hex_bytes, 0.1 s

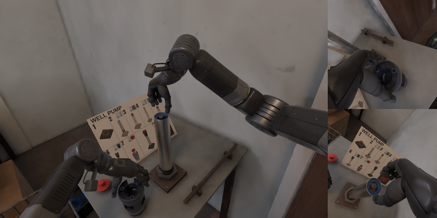R -34 297 537, -1 100 1, -64 -1 77, 56, tips 15 11 124, 21 83 126, 4 82 125, -13 82 122, -27 85 109. L -156 535 387, 0 100 0, -94 0 -34, 96, tips 15 11 123, 21 -105 124, 4 -105 125, -12 -106 122, -27 -101 104. Base. Camera 665, -4 50 87, 100 7 0

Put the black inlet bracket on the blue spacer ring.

8008008008008008006968008008008008008008008008008008008008008008007FA803818800800800000800800800800800800800800800800800800800800800800800800
